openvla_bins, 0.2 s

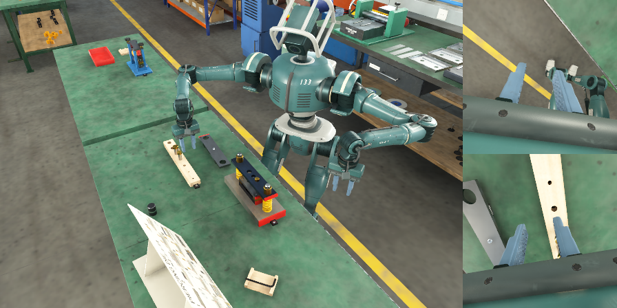R -190 -29 1612, 5 80 60, -89 31 -34, 38. L 401 129 1320, 3 79 61, -85 -29 43, 40. Base. Camera 1067, -4 -79 -61

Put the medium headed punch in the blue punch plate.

100 123 153 128 128 128 87 128 128 128 128 128 128 92 128 128 128
